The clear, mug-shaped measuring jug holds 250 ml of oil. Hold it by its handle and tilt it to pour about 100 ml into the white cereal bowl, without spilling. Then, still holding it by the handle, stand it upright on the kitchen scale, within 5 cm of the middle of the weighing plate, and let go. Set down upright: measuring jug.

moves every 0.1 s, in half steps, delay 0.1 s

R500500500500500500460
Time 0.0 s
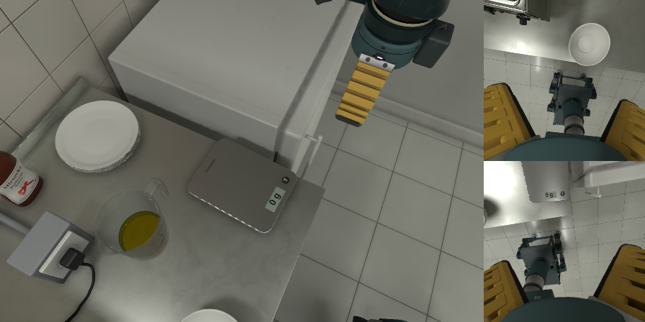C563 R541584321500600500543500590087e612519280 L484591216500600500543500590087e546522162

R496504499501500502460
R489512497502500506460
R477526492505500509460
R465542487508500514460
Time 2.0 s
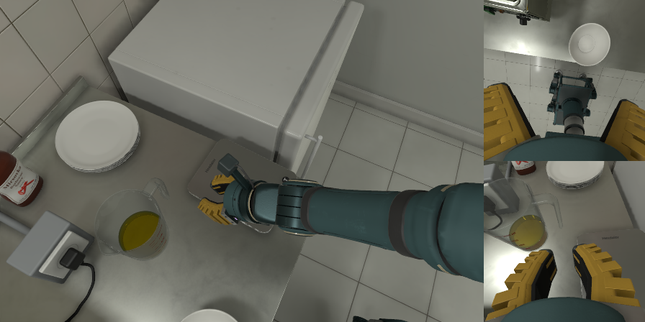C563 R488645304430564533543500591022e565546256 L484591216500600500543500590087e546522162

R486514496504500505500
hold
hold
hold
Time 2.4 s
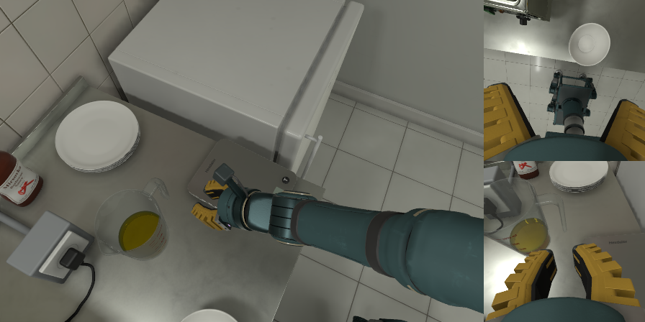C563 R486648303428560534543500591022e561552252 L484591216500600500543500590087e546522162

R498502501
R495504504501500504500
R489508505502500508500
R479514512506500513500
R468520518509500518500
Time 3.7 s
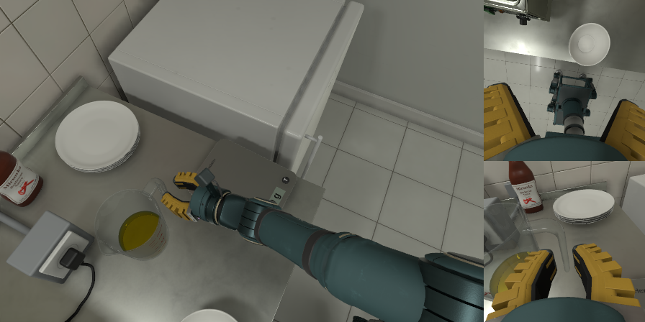C563 R467658312414531541543500590022e551581253 L484591216500600500543500590087e546521162

R473508514
R480506510
R485506506
R489502505
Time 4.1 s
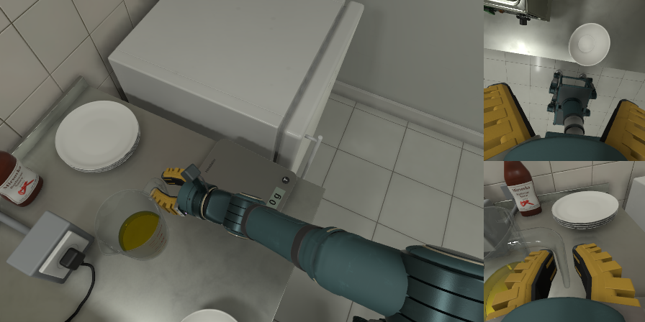C563 R461660315414531541543500590022e551588256 L484591216500600500543500590087e546522162

hold
hold
R500500500500500500478
hold
hold
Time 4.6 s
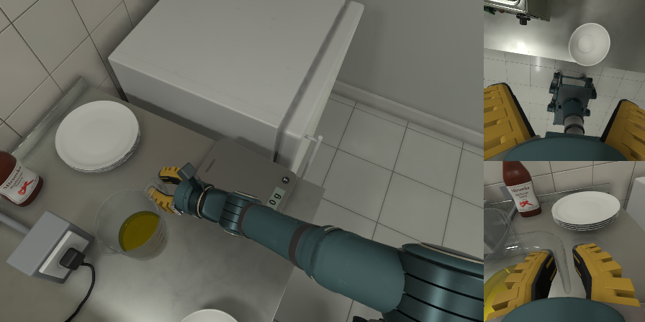C563 R460660316414531541543500590022e552589257 L484591216500600500543500590087e546522162

hold
hold
hold
hold
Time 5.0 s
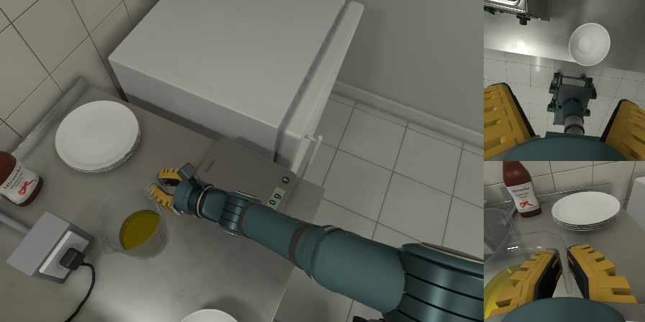C563 R460660316414531541543500590007e552589257 L484591216500600500543500590087e546522162

R500502500500500500500
hold
hold
R500494500
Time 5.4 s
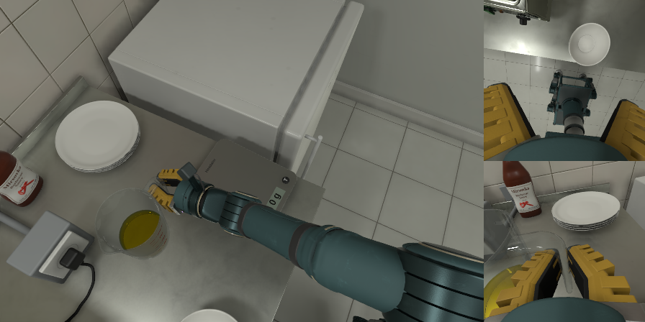C563 R460660316414531541543500590007e552589257 L484591216500600500543500590087e546522162

R500486500
R498472501
R500458500
R505446496502500499500
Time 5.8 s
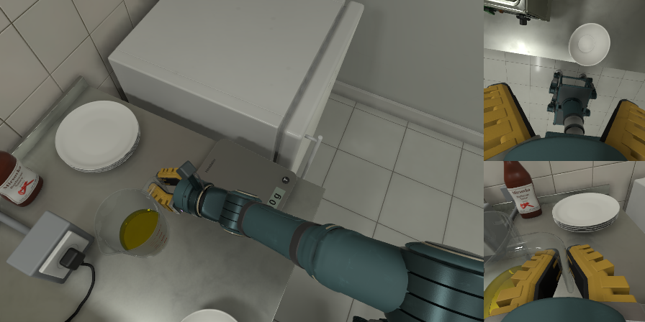C563 R460657316414531541543500590007e552587257 L484591216500600500543500590087e546522162

R514436492502498499500e505438482
R534432482508494498500
R554440472515490494500
R571448463522488490500
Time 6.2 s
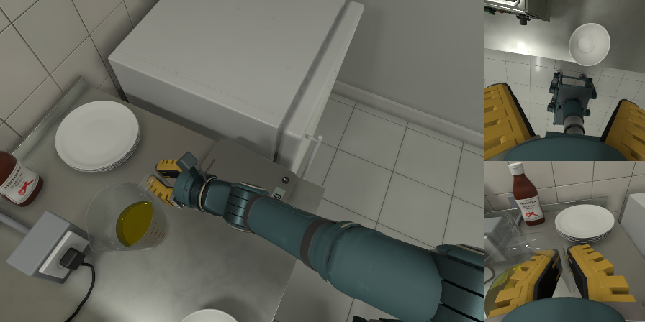C563 R463645314414531541541495591007e553574253 L484591216500600500543500590087e546522162

R582454458524488489500
R584456453528488488500e519432436
R579460450530488487500e517448430
R569466449532490487500e516462425
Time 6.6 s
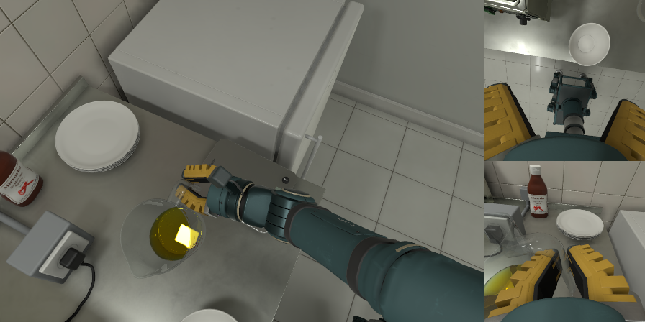C563 R480635306413531539532474591007e557557241 L484591216500600500543500590087e546522162

R557472446532492487500e514476419
R544478444532494489500e512492413
R535482442532496489500e512506405
R523488443533498491500e512520403
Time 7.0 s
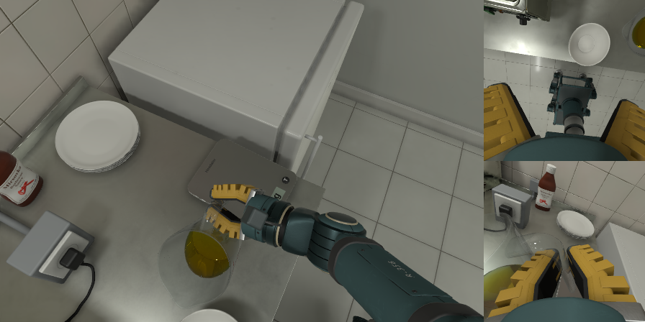C563 R493629294414530541522450584007e560551223 L484591216500600500543500590087e546521162

R516490441535500490500e515530400
R512494447531502493500
R510494454527500494500
R508496462521500494500
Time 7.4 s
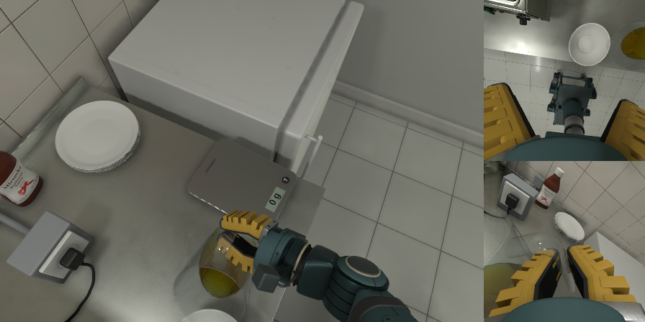C563 R497627282416526547517430569007e563557202 L484591216500600500543500590087e546522162

R506496469515500496500
R505496480512500497500
R502498487508500500500
hold
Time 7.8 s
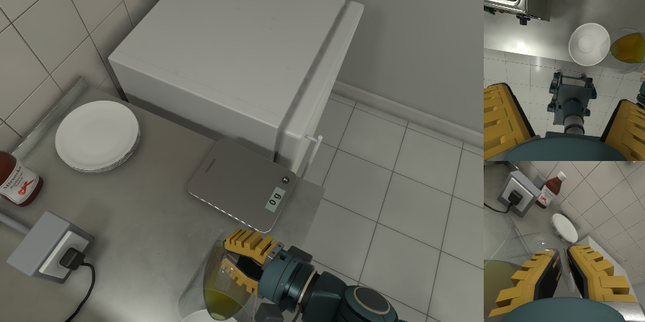C563 R499626276416523550514421560007e567562192 L484591216500600500543500590087e546522162

R499498498500500500500
hold
hold
hold
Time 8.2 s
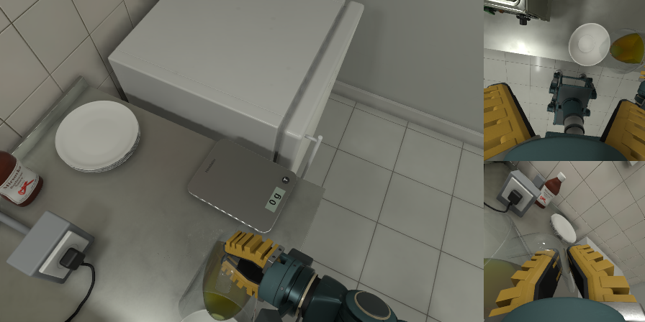C563 R499626275417522551514420558007e567563190 L484591216500600500543500590087e546522162

hold
hold
hold
hold
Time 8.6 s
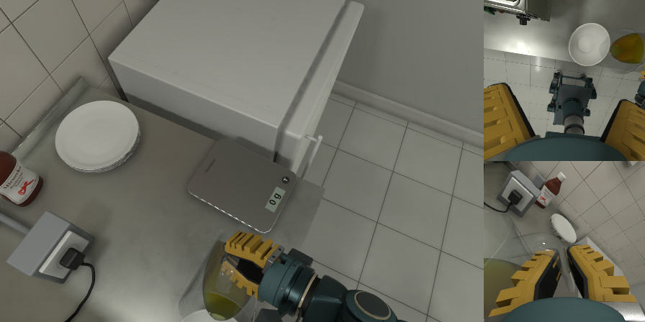C563 R499626275417522551514420558007e567563190 L484591216500600500543500590087e546522162

hold
hold
hold
Re499488511
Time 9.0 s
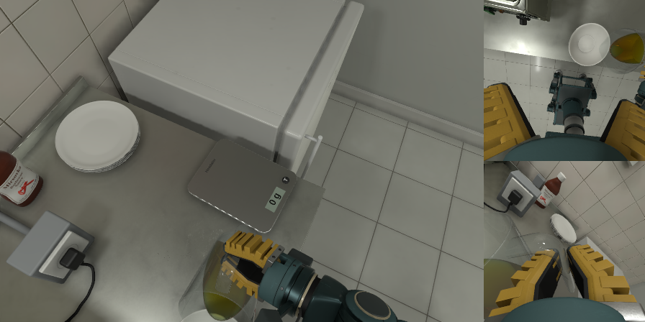C563 R499626275417522551514420558007e567563190 L484591216500600500543500590087e546522162

R502500499e498470528
Re497458540
Re498456544
Re499458546
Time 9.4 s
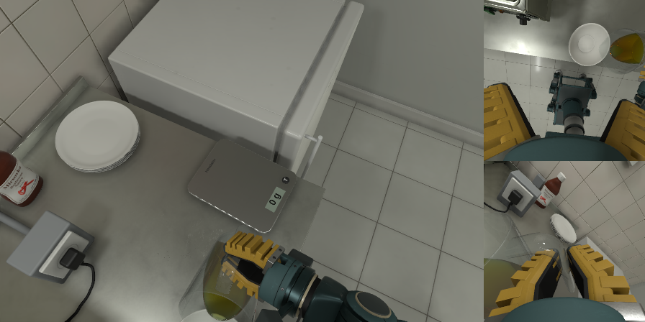C563 R499626275417522551514420558007e567558195 L484591216500600500543500590087e546522162

R499498498500500500500e499476527
R498496494504500499500e502494506
R497496490508500498500
R497496488510500497500
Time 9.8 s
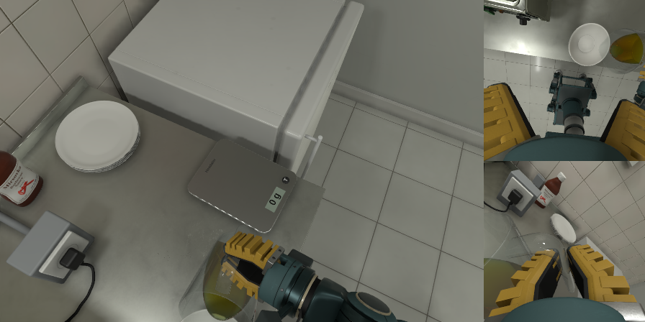C563 R499626275417521551514419556007e567552200 L484591216500600500543500590087e546521162

R496494487514500498500
R496494485514502498500
R496496485513502496500
R496496485513500496500
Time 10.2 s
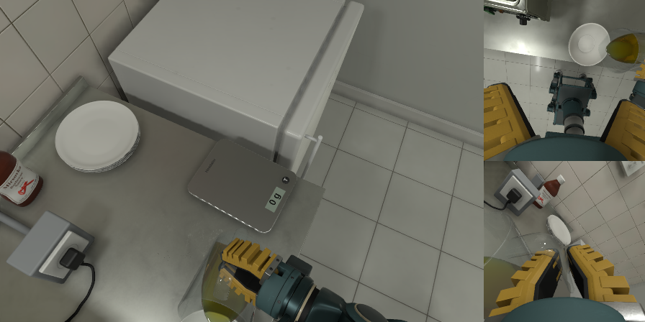C563 R498625272418518553512413549007e568556194 L484591216500600500543500590087e546522162

R497496488512500497500
R497494488510500499500
R497494490508500500500
R498494492506500498500
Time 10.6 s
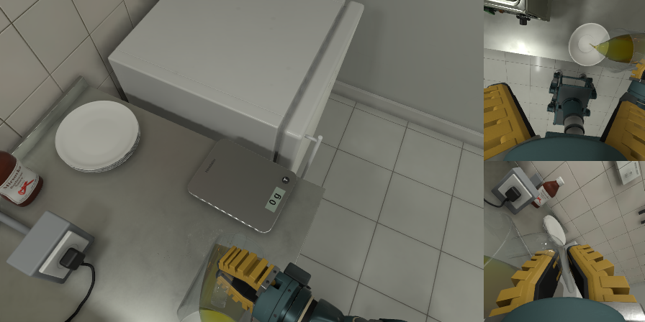C563 R497625269418515555510409540007e569560189 L484591216500600500543500590087e546521162

R498496494504500499500
R499496496
R499496498502500499500
hold
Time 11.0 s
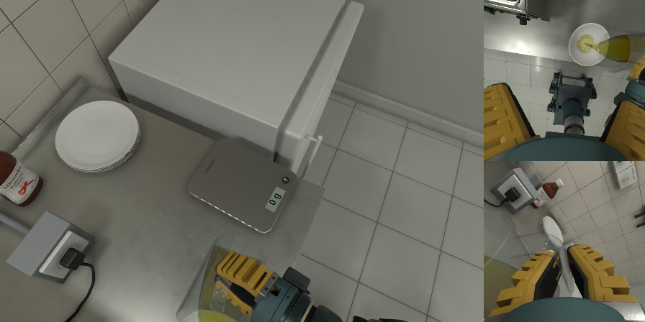C563 R496624268418514556510408538007e570561187 L484591216500600500543500590087e546521162

hold
hold
hold
hold
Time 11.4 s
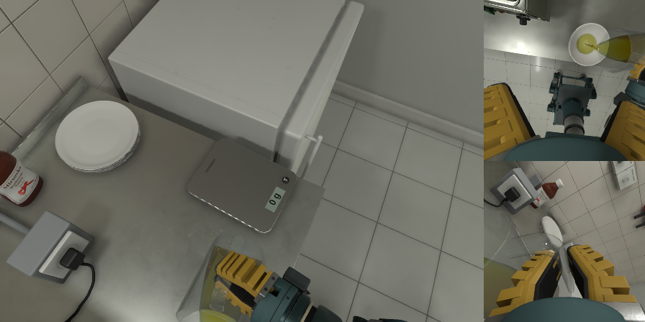C563 R496624268418514556509408537007e570561186 L484591216500600500543500590087e546521162

hold
hold
hold
hold
